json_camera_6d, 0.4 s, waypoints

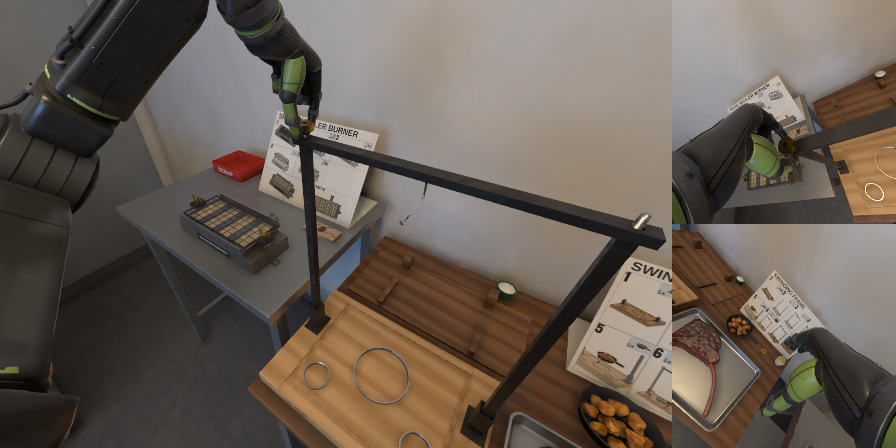R 601 286 103, 0 79 61, 36 -57 74, 96, tips 15 -12 123, 21 106 124, 4 106 125, -13 107 122, -28 104 102. L -49 -153 433, 1 79 61, -40 56 -72, 20, tips 17 -23 124, 15 -70 125, 6 -45 67, -10 -42 60, -21 -40 55. Base. Head 16 37. Camera 1441, 0 -80 -60
{"right": {"position": [0.601, 0.286, 0.103], "rotation": [-0.934, -0.219, 0.282, 0.357, -0.567, 0.742], "gripper": 0.096, "thumb": [0.015, -0.012, 0.123], "index": [0.021, 0.106, 0.124], "middle": [0.004, 0.106, 0.125], "ring": [-0.013, 0.107, 0.122], "little": [-0.028, 0.104, 0.102]}, "left": {"position": [-0.049, -0.153, 0.433], "rotation": [0.917, 0.235, -0.322, -0.399, 0.562, -0.725], "gripper": 0.020, "thumb": [0.017, -0.023, 0.124], "index": [0.015, -0.070, 0.125], "middle": [0.006, -0.045, 0.067], "ring": [-0.010, -0.042, 0.060], "little": [-0.021, -0.040, 0.055]}, "base": [0.000, 0.000, 0.000], "head": [0.271, 0.649]}

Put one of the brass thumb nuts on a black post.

{"right": {"position": [0.601, 0.286, 0.103], "rotation": [-0.935, -0.214, 0.284, 0.355, -0.562, 0.747], "gripper": 0.096, "thumb": [0.015, -0.012, 0.123], "index": [0.021, 0.106, 0.124], "middle": [0.004, 0.106, 0.125], "ring": [-0.013, 0.107, 0.122], "little": [-0.028, 0.104, 0.102]}, "left": {"position": [-0.049, -0.153, 0.433], "rotation": [0.917, 0.244, -0.315, -0.398, 0.558, -0.728], "gripper": 0.000, "thumb": [0.014, -0.036, 0.122], "index": [0.017, -0.056, 0.123], "middle": [0.006, -0.045, 0.068], "ring": [-0.010, -0.042, 0.060], "little": [-0.021, -0.040, 0.055]}, "base": [0.000, 0.000, 0.000], "head": [0.270, 0.650]}
